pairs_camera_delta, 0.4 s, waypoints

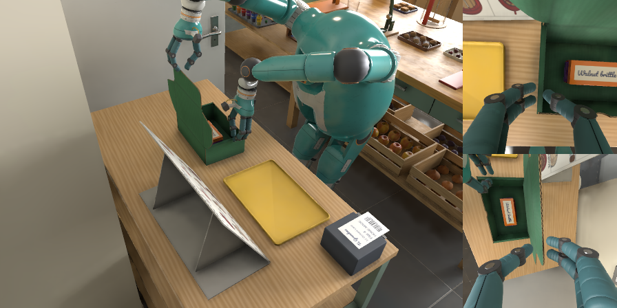R -156 -282 1223, -23 80 55, -84 12 -53, 20, tips 0 -19 145, 12 18 147, -12 18 147. L 15 -65 1296, -20 81 55, -50 -57 65, 10, tips 0 14 146, 12 -14 146, -12 -13 147. Base. Camera 888, 2 -76 -65

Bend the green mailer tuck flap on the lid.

R: position x=-8 y=+22 z=+14 rotation rx=+0.6 ry=+0.6 rz=-0.4 grip=-14 thumb thumb_x=+0 thumb_y=+8 thumb_z=+0 index index_x=+0 index_y=-8 index_z=+0 middle middle_x=+0 middle_y=-8 middle_z=+0 | L: position x=+1 y=+21 z=+16 grip=-10 thumb thumb_x=+0 thumb_y=-17 thumb_z=-8 index index_x=+0 index_y=+13 index_z=-5 middle middle_x=+0 middle_y=+14 middle_z=-6 | base forward=+0 left=+0 turn_left=+0.0
